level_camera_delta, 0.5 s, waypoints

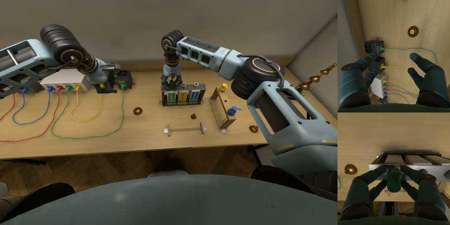R 15 443 451, 0 100 0, 100 0 9, 27, tips 18 -22 131, 19 21 131, -19 22 131, -19 -22 131. L -255 348 372, -2 90 43, 5 43 -90, 66, tips 19 41 131, 19 -42 131, -19 -42 131, -19 41 131. Base. Camera 598, 0 85 53, 100 0 0

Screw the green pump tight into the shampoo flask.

R500500500500493500490t500505500i500495500m500495500r500505500 L500500500500500500499t500501500m500500500r500500500 B500500500
